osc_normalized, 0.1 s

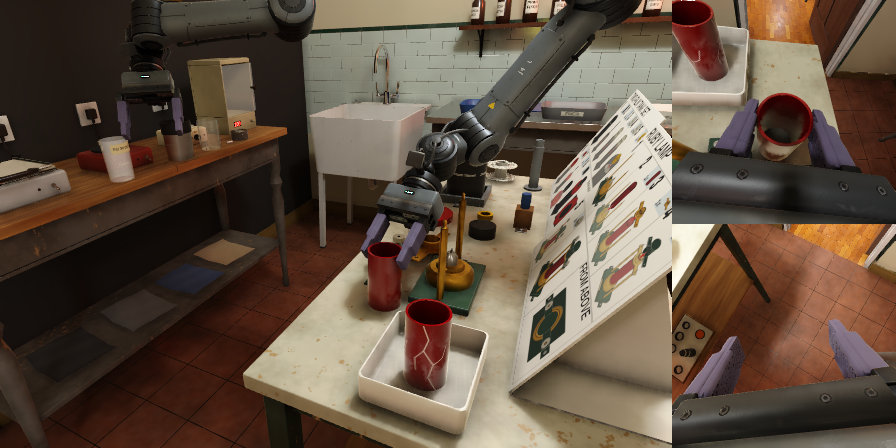R 455 -475 251, 44 37 -82, 64 -77 0, 94. L 495 59 92, 81 -14 -57, -17 -99 0, 55. Base. Camera 1062 279 415, -80 -44 -40, -46 89 -4

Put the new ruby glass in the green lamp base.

[0.000, 0.000, 0.000, 0.000, 0.000, 0.000, -1.00, 0.003, 0.005, 0.031, 0.000, 0.000, 0.000, -0.05, 0.000, 0.000, 0.000]
